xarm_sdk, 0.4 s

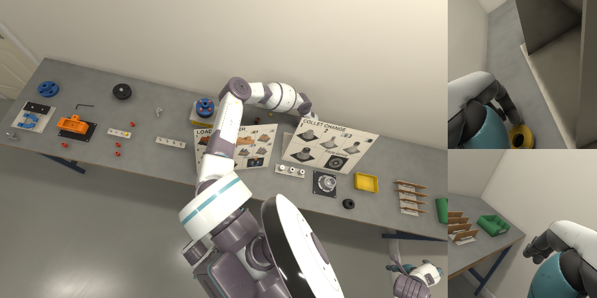R 568 -517 246, 30 -17 -94, 81 -48 35, 119, tips 21 -14 152, 30 130 154, 6 130 155. L 845 240 16, 0 0 -100, -70 71 0, 22, tips 24 -28 134, 25 -86 136, 9 -55 79. Base. Camera -42 166 1169, 30 21 -93, 78 -62 11
right.set_servo_cartesian([568.2, -517.4, 245.9, 159.8, -0.4, 59.6])
right.set_gripper_position(850)
right.move_thumb(21.3, -13.5, 151.9)
right.move_index(29.9, 129.6, 153.6)
right.move_middle(5.8, 130.3, 154.5)
left.set_servo_cartesian([845.3, 239.5, 15.6, 179.8, -0.2, -135.2])
left.set_gripper_position(160)
left.move_thumb(24.4, -28.1, 133.7)
left.move_index(25.1, -86.3, 135.6)
left.move_middle(8.9, -55.3, 79.0)
base.move(0.0, 0.0, 0.0)

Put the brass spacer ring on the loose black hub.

right.set_servo_cartesian([567.5, -517.4, 245.9, 159.8, -0.4, 59.6])
right.move_thumb(21.3, -13.4, 152.0)
right.move_index(30.0, 129.5, 153.6)
right.move_middle(5.7, 130.2, 154.5)
left.set_servo_cartesian([821.2, 270.4, 39.1, 179.8, -0.2, -135.2])
left.set_gripper_position(51)
left.move_thumb(24.8, -38.5, 130.0)
left.move_index(27.2, -73.4, 130.5)
left.move_middle(8.9, -55.3, 78.8)
